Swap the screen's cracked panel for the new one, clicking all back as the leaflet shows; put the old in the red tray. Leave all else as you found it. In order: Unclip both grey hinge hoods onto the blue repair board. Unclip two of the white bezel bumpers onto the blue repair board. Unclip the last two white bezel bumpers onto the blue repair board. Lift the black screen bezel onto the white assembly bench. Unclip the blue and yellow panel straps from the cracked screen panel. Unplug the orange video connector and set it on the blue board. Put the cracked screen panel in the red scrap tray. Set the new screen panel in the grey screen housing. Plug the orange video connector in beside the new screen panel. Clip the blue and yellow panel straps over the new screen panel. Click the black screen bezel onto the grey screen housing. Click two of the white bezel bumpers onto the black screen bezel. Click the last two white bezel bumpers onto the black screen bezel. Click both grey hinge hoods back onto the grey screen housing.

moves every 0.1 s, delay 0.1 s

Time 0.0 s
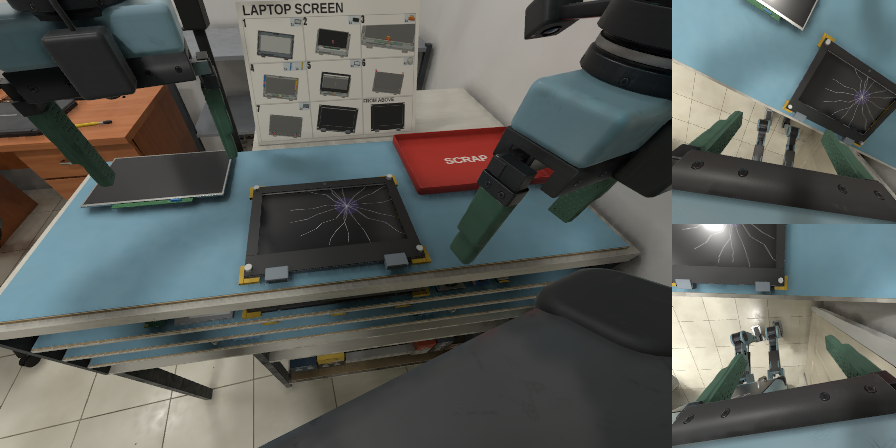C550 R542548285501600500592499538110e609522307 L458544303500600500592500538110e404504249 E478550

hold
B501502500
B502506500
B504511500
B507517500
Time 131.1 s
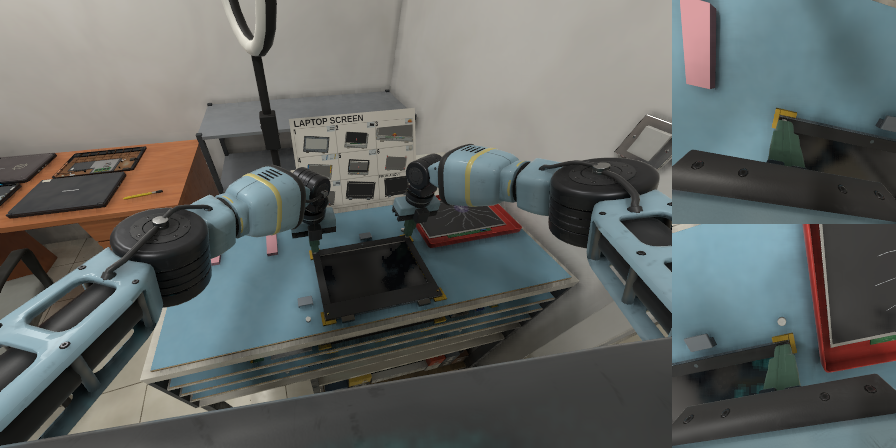C545 R553642376500600500597500523000e588557314 L487641361500600501598500522000e448565297 E492545

R500510500 L500511500
R500511500
hold
hold
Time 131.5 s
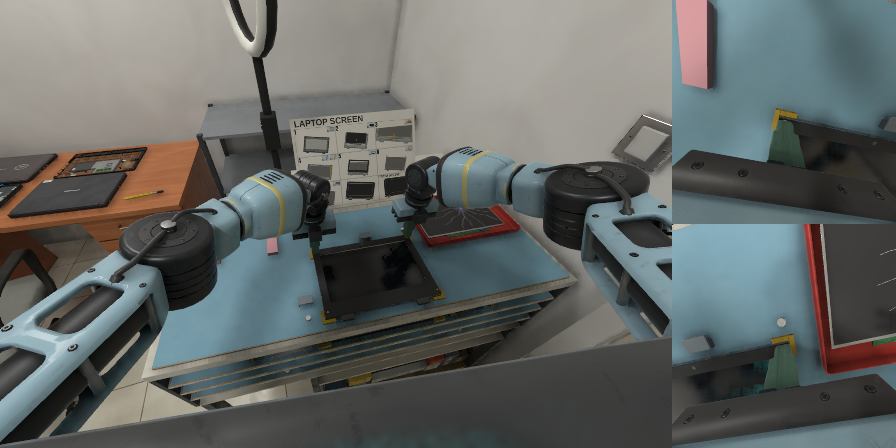C545 R553643378500600501597500523000e587558316 L487642362500600501598500522000e449566298 E492545

R500503500 L500500500
R500495501 L500491498499500500522
R500488506 L500485489
R499481513 L499481479
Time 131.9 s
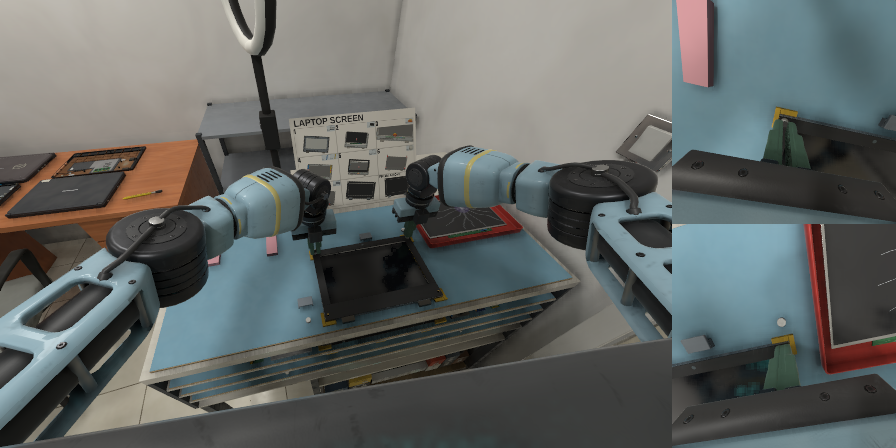C546 R553642376500600499597500523000e588557313 L487640359500600500598500522013e446565297 E492545

R498480514500500500522e484493504 L498486472e468481501
R498489515e480498504 L498494464
R499495517e478504504 L499498455
R499500511500500500500e484506502 L499501450
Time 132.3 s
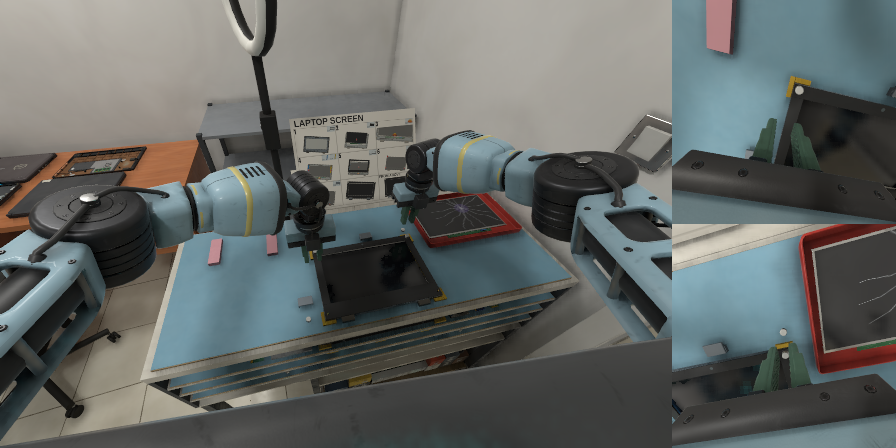C545 R553635384500600500597500523021e582555316 L487635346500600501598500522022e431557298 E492545

L499499449
L499500449
L499501449
L499500458
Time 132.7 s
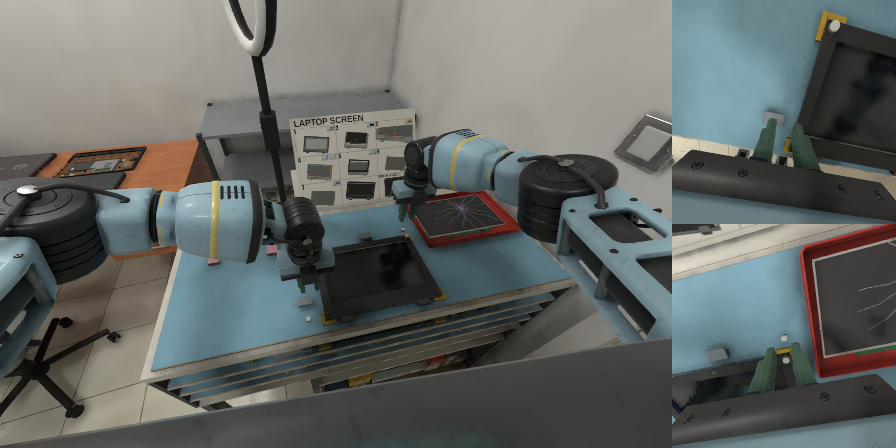C545 R552635386500600500597500523022e578557317 L486634323500600501598499522022e419553297 E492545

L499500470
L499501483
hold
L500501500500500501500
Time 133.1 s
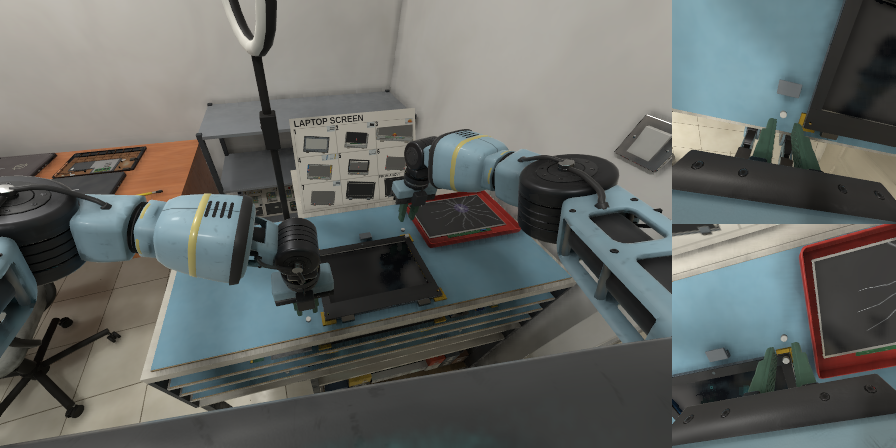C545 R552635386500600500597500523022e578557317 L486634312500600500598500522022e415552296 E492545

hold
R500501500
hold
hold
R500508500 L500508499
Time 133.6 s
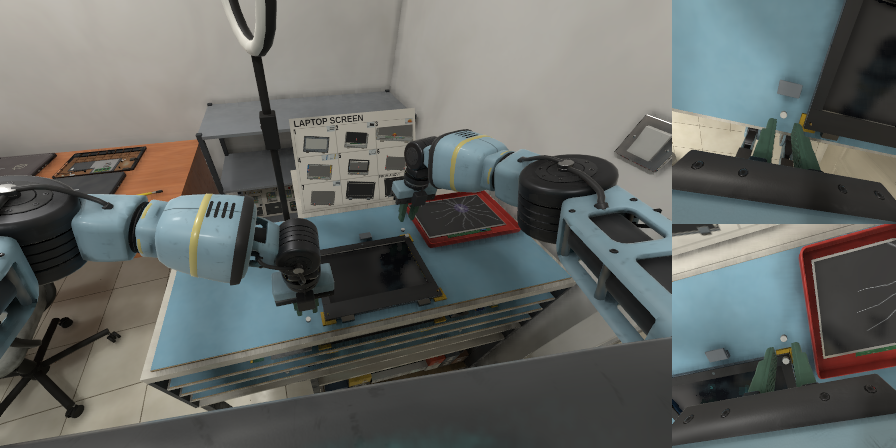C545 R552635386500600500597500523022e578557317 L486634312500600500598500522022e415552296 E492545

R500516499 L500516499
R500522499 L500521499499501499500
R500522500 L499521500
R500518500 L499517500
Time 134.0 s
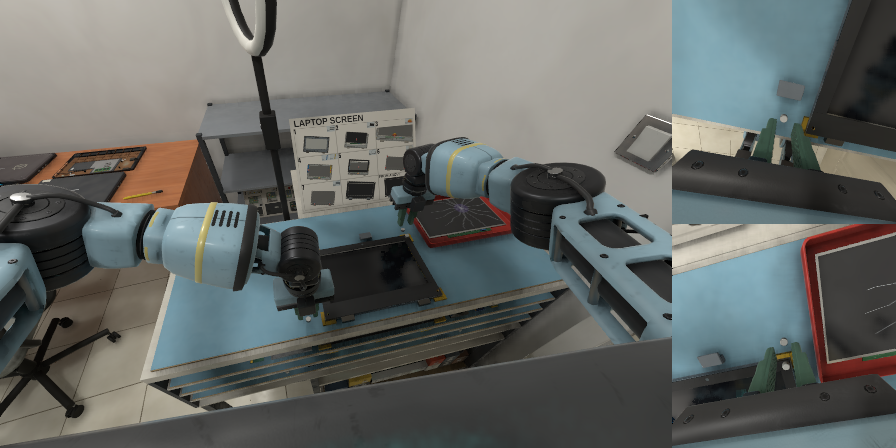C545 R552641385500600500597500523022e576561316 L486640312500600500598500521022e416556296 E492545

R500512499 L500512500
R500506500 L501507499
R500503500
L500501500
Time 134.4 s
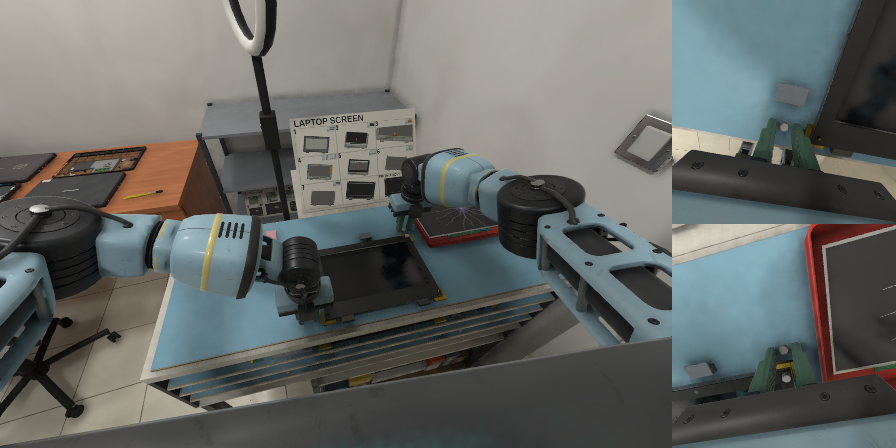C545 R552646385500600500597500523022e573565316 L486645312501600500598500521022e416559295 E492545

R500501500500500500478 L499500500500500500478
hold
L500500500
hold
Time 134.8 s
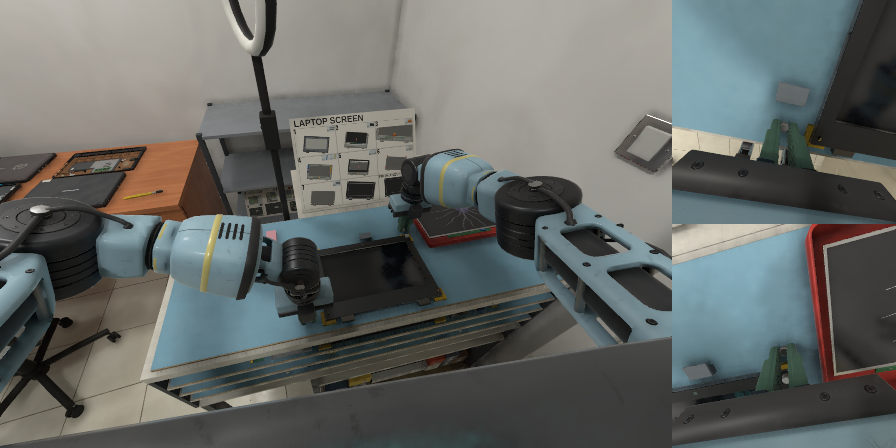C545 R552647385500600500597500523011e573565316 L485646312501600500598500521011e416559295 E492545

hold
hold
R500491499 L500492500
R501484496 L502483501
R504484487 L511480503
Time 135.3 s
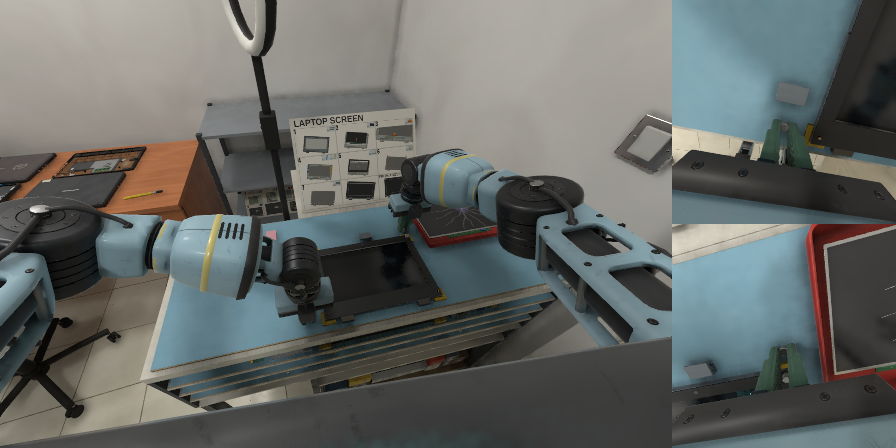C545 R552646385500600500597500523011e574564316 L486644312501600500598500521011e416559295 E492545

R506491475e538479495 L520483504
R507494469e539478492 L523484505
R508495462 L521487505
R509496455 L517492504
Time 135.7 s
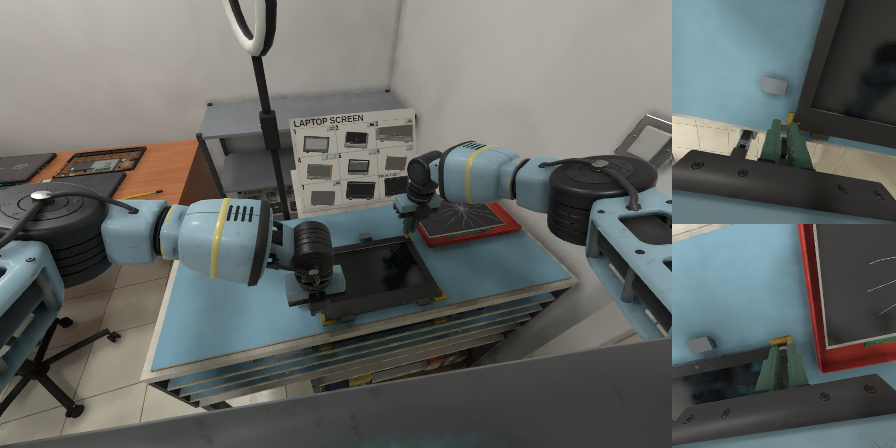C545 R554640376500600501597500523011e589555314 L492636314500600500598500521011e421555297 E492545

R509496452 L510496502
R509496453e535487482 L503498500
R509497453e531488481
R510497452
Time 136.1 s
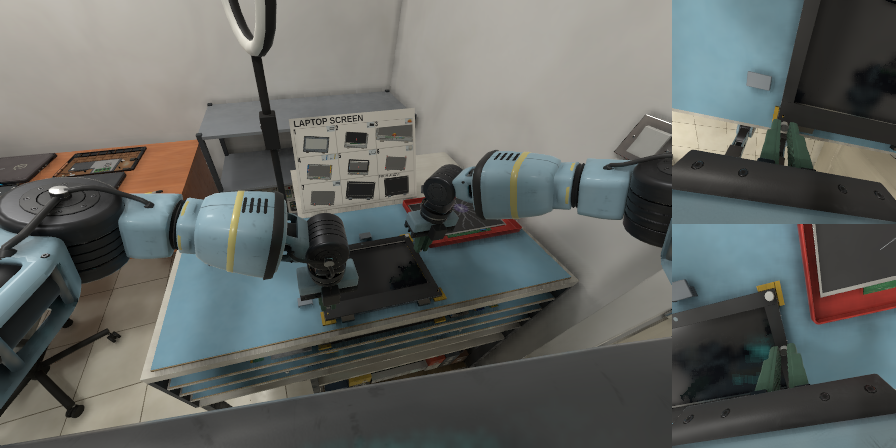C545 R558638357500600501597500523011e606548306 L497634315500600500598500521011e425554298 E492545

R510496454
R509497456
R507498466
R504498478
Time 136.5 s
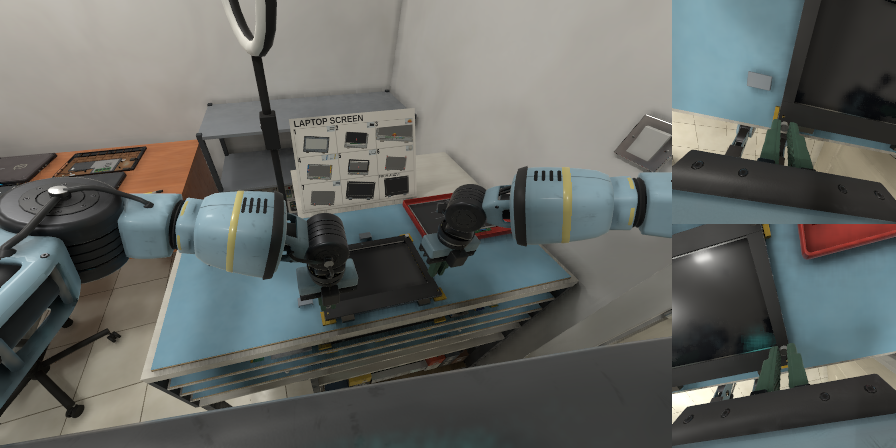C545 R562636336499600501597500523011e619546297 L497634315500600500598500521011e425554298 E492545

R502499490
hold
hold
hold
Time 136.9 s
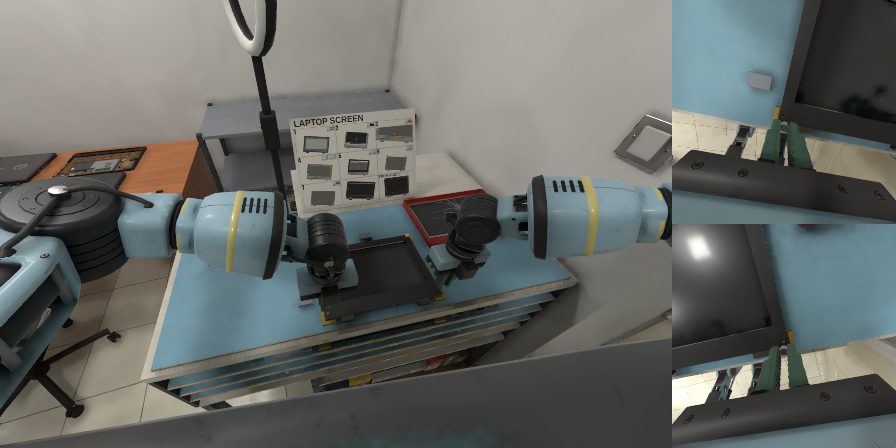C545 R564636330499600500597501523011e623546294 L497634315500600500598500521011e425554298 E492545

hold
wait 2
R499509501500501499500e495500505 L500509500500499500500
R499517501e493503508 L500518499
R499517501 L500519498
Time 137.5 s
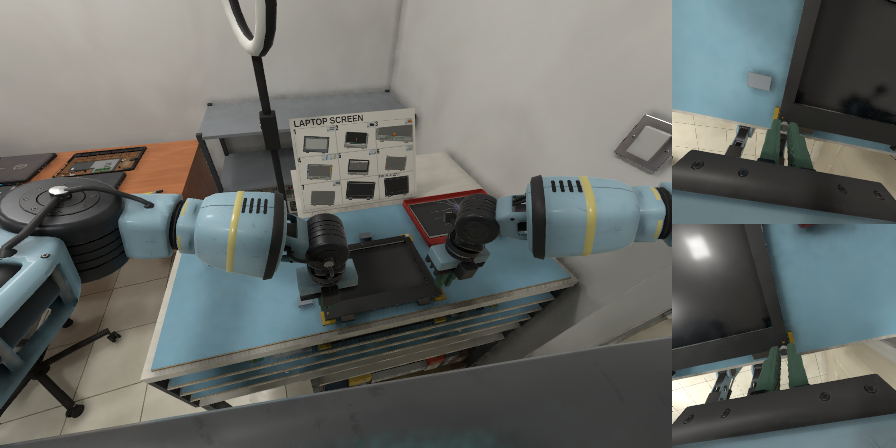C545 R564637331500600500597500522011e622546295 L497635315500600500598500521011e426555298 E492545

R500511501 L500513499
R500507501 L500508500
R500507499 L500508499
R500508499
